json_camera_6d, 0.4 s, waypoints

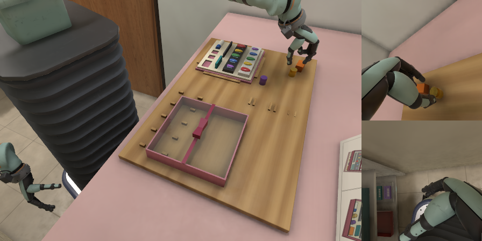R -410 250 738, 89 33 31, -42 85 33, 81, tips 13 -10 103, 18 89 104, 3 90 105. L 344 -175 669, 2 67 74, -100 6 -3, 19, tips 13 -17 105, 13 -62 105, 5 -36 62. Base. Camera 1255, -2 -67 -74
{"right": {"position": [-0.410, 0.250, 0.738], "rotation": [0.155, 0.422, -0.893, -0.424, 0.845, 0.326], "gripper": 0.081, "thumb": [0.013, -0.010, 0.103], "index": [0.018, 0.089, 0.104], "middle": [0.003, 0.090, 0.105]}, "left": {"position": [0.344, -0.175, 0.669], "rotation": [0.064, 0.737, -0.672, -0.998, 0.063, -0.027], "gripper": 0.019, "thumb": [0.013, -0.017, 0.105], "index": [0.013, -0.062, 0.105], "middle": [0.005, -0.036, 0.062]}, "base": [0.000, 0.000, 0.000]}

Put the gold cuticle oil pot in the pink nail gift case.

{"right": {"position": [-0.410, 0.250, 0.738], "rotation": [0.155, 0.423, -0.893, -0.423, 0.845, 0.327], "gripper": 0.081, "thumb": [0.013, -0.010, 0.103], "index": [0.018, 0.089, 0.104], "middle": [0.003, 0.090, 0.105]}, "left": {"position": [0.346, -0.156, 0.691], "rotation": [0.064, 0.738, -0.672, -0.998, 0.062, -0.027], "gripper": 0.020, "thumb": [0.013, -0.018, 0.105], "index": [0.013, -0.062, 0.105], "middle": [0.005, -0.036, 0.062]}, "base": [0.000, 0.000, 0.000]}
